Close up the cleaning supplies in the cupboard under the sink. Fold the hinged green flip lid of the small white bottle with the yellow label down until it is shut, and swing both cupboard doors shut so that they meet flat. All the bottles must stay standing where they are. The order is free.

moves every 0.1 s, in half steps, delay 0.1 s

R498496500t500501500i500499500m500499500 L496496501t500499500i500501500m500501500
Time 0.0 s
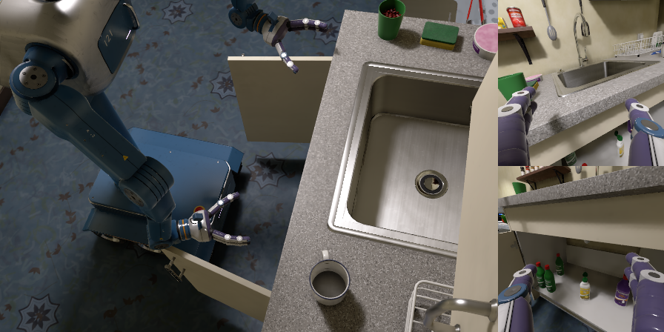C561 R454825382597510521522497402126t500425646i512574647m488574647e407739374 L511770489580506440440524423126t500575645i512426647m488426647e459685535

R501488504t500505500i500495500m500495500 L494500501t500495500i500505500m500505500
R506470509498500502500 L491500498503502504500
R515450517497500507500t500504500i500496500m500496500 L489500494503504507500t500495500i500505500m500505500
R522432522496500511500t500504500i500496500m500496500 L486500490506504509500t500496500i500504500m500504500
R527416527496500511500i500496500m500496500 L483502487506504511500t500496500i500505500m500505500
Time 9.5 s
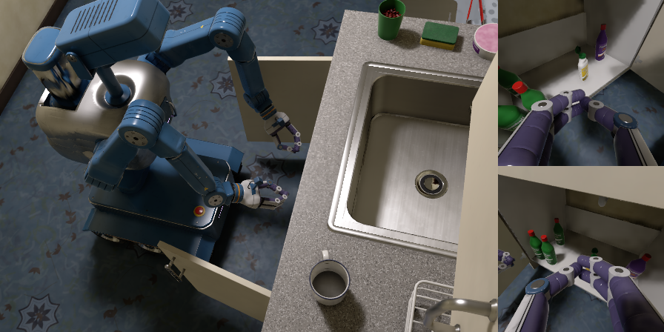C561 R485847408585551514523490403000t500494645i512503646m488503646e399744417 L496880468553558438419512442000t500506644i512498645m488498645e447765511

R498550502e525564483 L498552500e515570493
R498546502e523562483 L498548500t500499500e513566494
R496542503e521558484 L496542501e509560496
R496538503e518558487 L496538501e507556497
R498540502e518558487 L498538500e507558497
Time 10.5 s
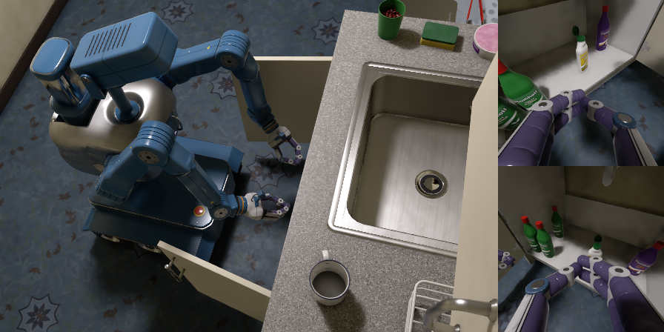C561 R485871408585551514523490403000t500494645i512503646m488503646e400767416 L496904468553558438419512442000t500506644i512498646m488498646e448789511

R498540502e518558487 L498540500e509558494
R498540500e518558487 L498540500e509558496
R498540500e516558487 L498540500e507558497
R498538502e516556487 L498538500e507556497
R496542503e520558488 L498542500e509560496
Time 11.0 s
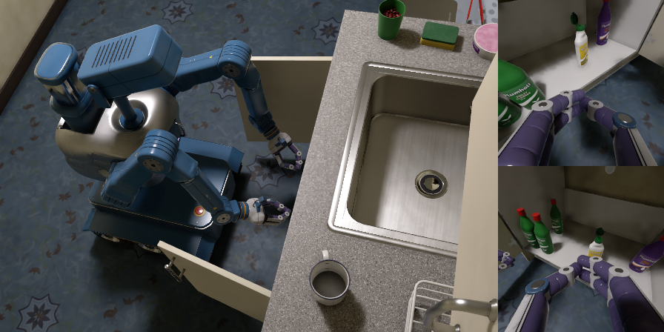C561 R485881408585551514523490403000t500494645i512503646m488503646e400778416 L496914468553558438419512442000t500506644i512498646m488498646e448800511

R498542502e518558487 L498542500e509560496
R498540500e516558487 L498540500e507558497
R498540500e516558487 L498538500e507558497
R498544502e518560487 L498544500e509562496
R498542502e518558488 L498544500e509560496
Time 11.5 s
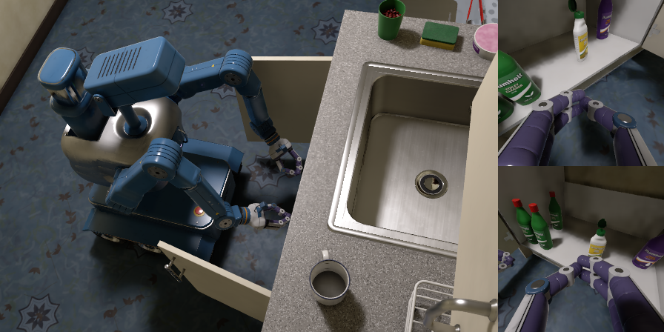C561 R485893408585551514523490403000t500494645i512503646m488503646e400789416 L496927468553558438419512442000t500506644i512498646m488498646e448811511

R498540502e516556489 L498540500e509558496
R498538500e516556487 L498536500e507556497
R498540500e516556487 L498540500e507558497
R498536502e514554489 L498538500e507556497
R498530502e510550490 L498530500e504550497
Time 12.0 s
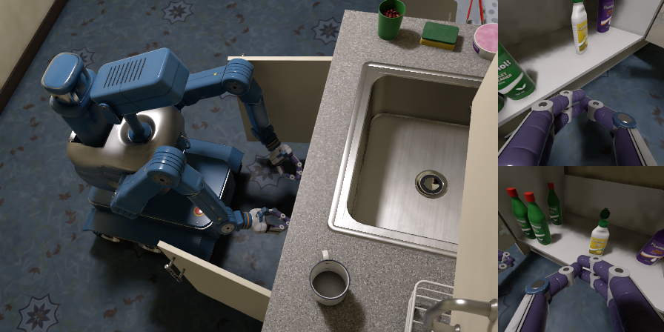C561 R485904408585551514523490403000t500494645i512503646m488503646e400800416 L496938468553558438419512442000t500506644i512498646m488498646e448823511

R498520500e508542490 L498520500e502538498
R498510500500500500500e512530490 L498512500
hold
hold
hold
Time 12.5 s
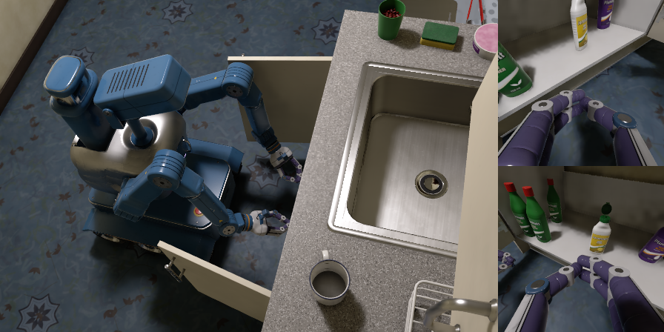C561 R485908408585551515523490403000t500494645i512503646m488503646e398806417 L496942468553558438419512442000t500506644i512498646m488498646e447828511

hold
hold
R516496497502500498500
R537492493501502496500
R559486489503504493500
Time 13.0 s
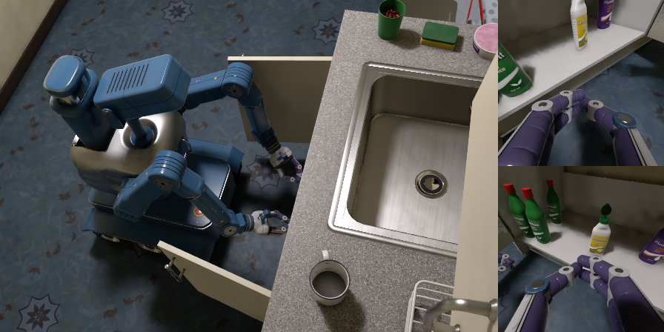C561 R487908408585550515523490403000t500494645i512503646m488503646e399807416 L496942468553558438419512442000t500506644i512498646m488498646e447828511

R577482486502504491500
R592478481502506489500
R600476479504506487500
R600474481504506487500
R602476479504506487500
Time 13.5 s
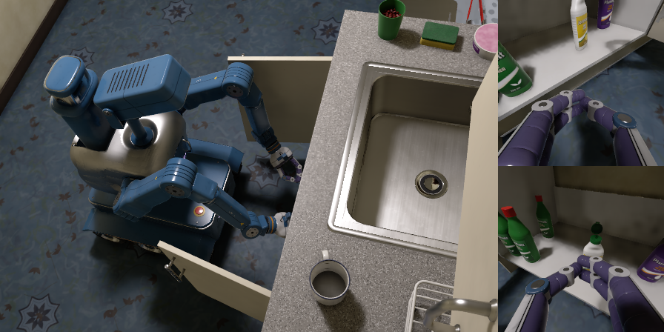C561 R510903403590542512518491402000t500494645i512503646m488503646e406813413 L496942468553558438419512442000t500506644i512498646m488498646e447828511

R600476481504506487500
R602476481504506487500
R601478483502506487500
R595482486502506489500
R588490494
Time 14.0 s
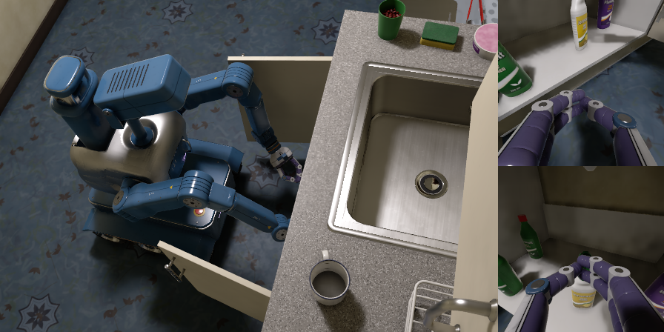C561 R538897398594533509512493401000t500494645i512503646m488503646e417826409 L496942468553558438419512442000t500506644i512498646m488498646e447828511

R582496501501502496500
R574500506
R560502507
R544502506500500500500
R525502505
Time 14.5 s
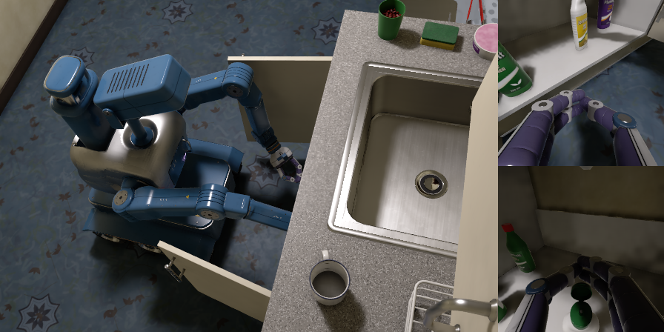C561 R558897398595531509511494401000t500494645i512503646m488503646e426846407 L496942468553558438419512442000t500506644i512498646m488498646e447828511

R507500505500502498500
hold
R487500505
hold
hold
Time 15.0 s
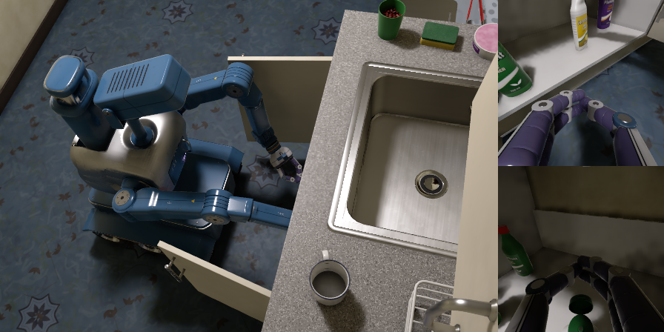C561 R563897398595531508511494401000t500494645i512503646m488503646e429856407 L496942468553558438419512442000t500506644i512498646m488498646e447828511

hold
hold
R483514505498500500500
R483530507498498502500
R481540508
R474538505500498502500
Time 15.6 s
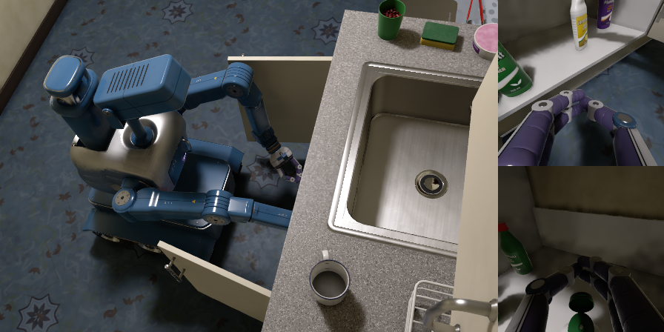C561 R563900399594532508511493401000t500494645i512503646m488503646e429858407 L496942468553558438419512442000t500506644i512498646m488498646e447828511

R462522505
R454508503
R449500501500500498500
R449500501
R453500501
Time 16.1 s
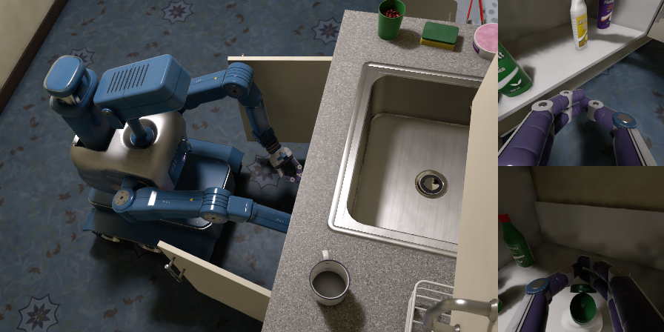C561 R557906399594532509512493401000t500494645i512503646m488503646e427851407 L496942468553558438419512442000t500506644i512498646m488498646e447828511

R461504499498500500500
R471512499
R480516502500500500500
R488518502
R493516503
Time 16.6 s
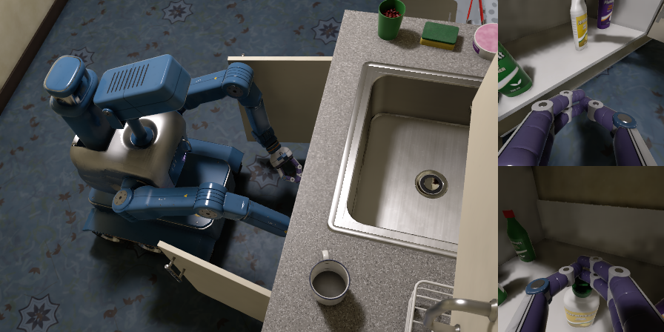C561 R549908398594532509512492401000t500494645i512503646m488503646e425844407 L496942468553558438419512442000t500506644i512498646m488498646e447828511

R494510503
R494502503
hold
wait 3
R496498501
hold
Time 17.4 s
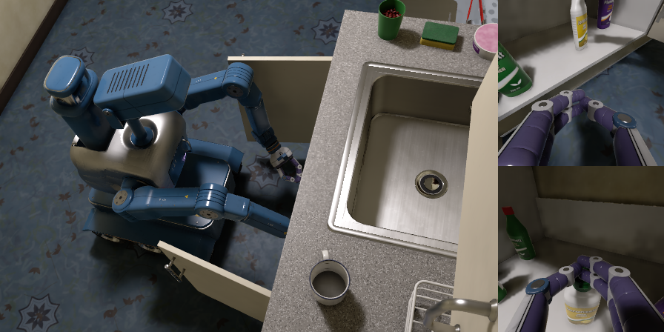C561 R548911398594532509512492401000t500494645i512503646m488503646e426845407 L496942468553558438419512442000t500506644i512498646m488498646e447828511

R496498501
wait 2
R490482502
R484464501
R468452502498496502500
R447456502499492506500
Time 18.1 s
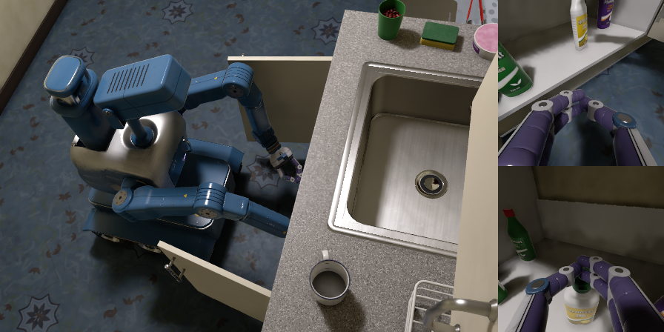C561 R547907398594532509512493401000t500494645i512503646m488503646e425842407 L496942468553558438419512442000t500506644i512498646m488498646e447828511

R425472502498486511500
R407492503494480513500
R397506505493476518500
R393508504493474518500
R395510503493474518500
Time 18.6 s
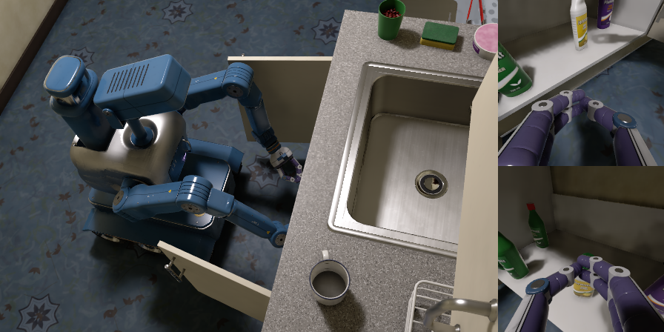C561 R528902398589541519525490404000t500494645i512503646m488503646e415824404 L496942468553558438419512442000t500506644i512498646m488498646e447828511

R395510505493474518500
R397510505493474518500
R399508505493474516500
R411508504492478514500
R421508504492482512500
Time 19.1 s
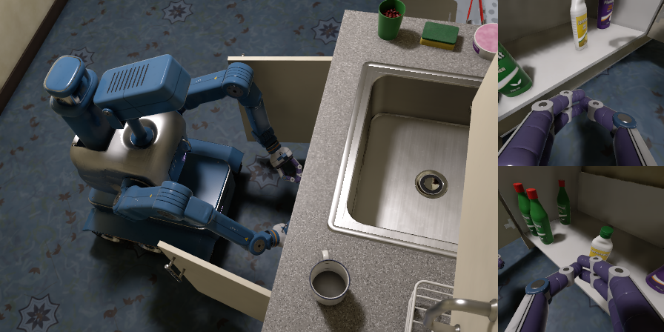C561 R504905399578553533545490411000t500494645i512503646m488503646e401813394 L496942468553558438419512442000t500506644i512498646m488498646e447828511

R440506503494486509500
R460504503495490507500
R480502502497494505500
hold
hold
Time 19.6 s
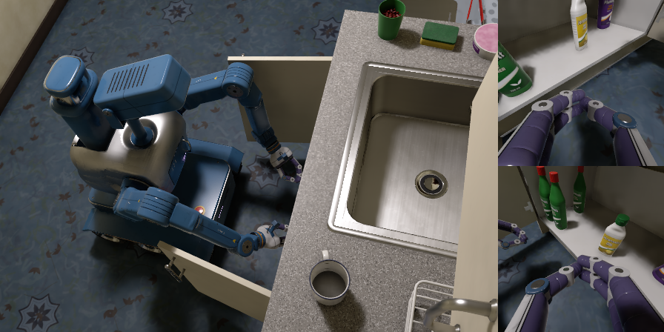C561 R489907400569561539557489418000t500494645i512503646m488503646e393809389 L496942468553558438419512442000t500506644i512498646m488498646e447828511

hold
R498496500 L498496500
R498492500 L498492500
R498486500e522504500 L498484500e509502496
R498478500e524496500 L500478500e511496496
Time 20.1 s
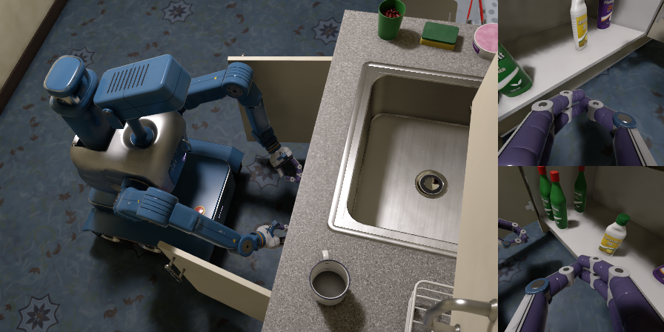C561 R488906400568562539557489419000t500494645i512503646m488503646e393809388 L496941468553558438419512442000t500506644i512498646m488498646e447828511

R496472501e524488500 L500472500e511490496
R496468501e522484500 L498468500e509484496
R498460500e522478500 L498458500e509476496
R498452500e522472500 L498452500e507470497
R498446500e518468501 L498448500e506466497
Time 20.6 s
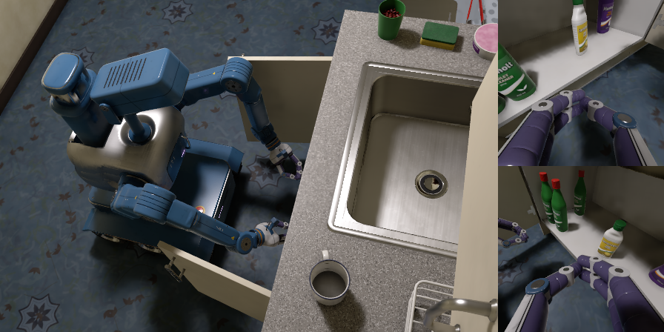C561 R488899400568562539557489419000t500494645i512503646m488503646e393801388 L496934468553558438419512442000t500506644i512498646m488498646e447820511

R498446502e519470503 L498446500e504466497
R498448502e519470503 L498448500e506466497
R496454501e522474500 L498454500e509474496
R498458500e524476498 L498458500e511474496
R498458500e526476499 L498458500e511476496
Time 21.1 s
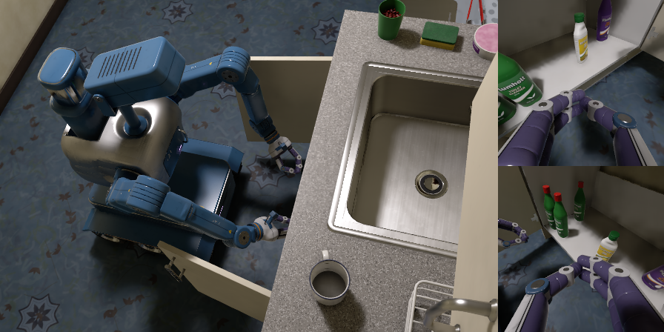C561 R488887400568562539557489419000t500494645i512503646m488503646e392789389 L496922468553558438419512442000t500506644i512498646m488498646e446807511

R498458500e526474499 L498456500e511474496
R496456501e524474500 L498454500e511472496
R496454501e524474500 L498454500e509472496
R498454500e525474502 L498456500e509474496
R498454500e525474502 L498454500e509472496
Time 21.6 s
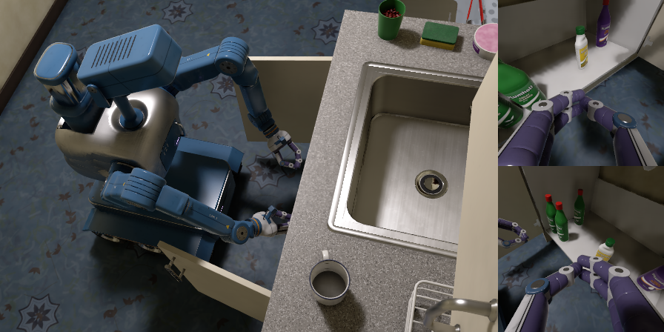C561 R488874400568561539557489419000t500494645i512503646m488503646e392778389 L496910468553558438419512442000t500506644i512498646m488498646e446796511

R498458500e527476501 L498456500e509476496
R498458502e527476501 L498456500e511474496
R496456503e527476501 L498456500e509474496
R496454501e524474500 L500454500e509474496
R496454501e526474499 L498454500e509474496
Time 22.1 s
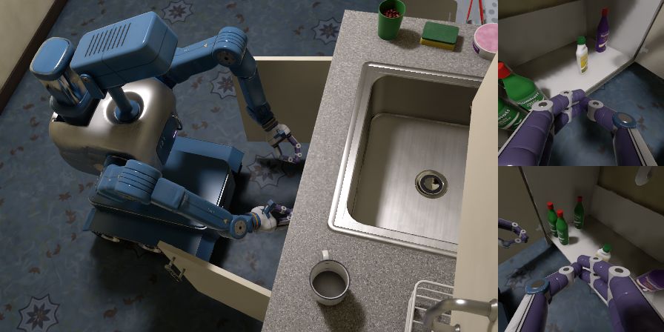C561 R489863400568562540557489419000t500494645i512503646m488503646e392767389 L496898468553558438419512442000t500506644i512498646m488498646e446785512

R498458500e528476499 L498456500e511476496
R498456500e527476501 L498456500e509474496
R498456500e527478501 L498458500e511476496
R496458501e529478501 L496458501e511478496
R498456500e529476501 L498454500e511474496
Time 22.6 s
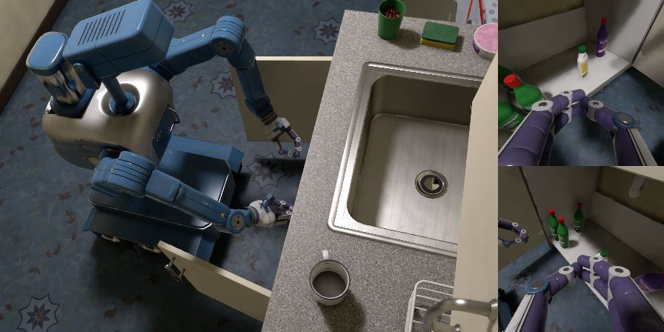C561 R488852400568561539557489419000t500494645i512503646m488503646e391755389 L496887468553558438419512442000t500506644i512498646m488498646e446773512

R498456500e529476501 L498456500e511474496
R496454501e527476501 L498454500e509474496
R496456501e527476501 L498456500e509474496
R496458501e529480501 L496458501e511478496
R498458500e529478501 L498458500e511476496
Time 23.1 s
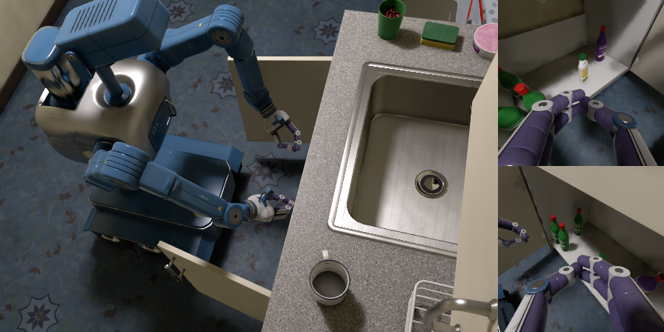C561 R488841400568562539557489419000t500494645i512503646m488503646e391744388 L496876468553558438419512442000t500506644i512498646m488498646e446762512

R498454500e529476501 L498454500e509474496
R496456501e529476501 L498454500e509474494
R496456503e529476501 L496456501e511476494
R496454503e529476503 L496454501e511474494
R498456500e531478500 L498458500e511476496
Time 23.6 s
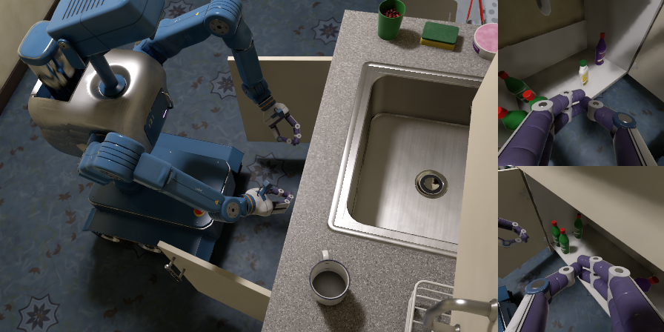C561 R488829400568561540557489419000t500494645i512503646m488503646e391733388 L496864468553558438419512442000t500506644i512498646m488498646e446751512

R498454500e529476501 L498454500e511474496
R496456501e531476500 L498454500e511474496
R496454501e529476501 L496452501e509472494
R496456501e531478500 L496456501e511476494
R498456500e531478502 L498456500e511476494
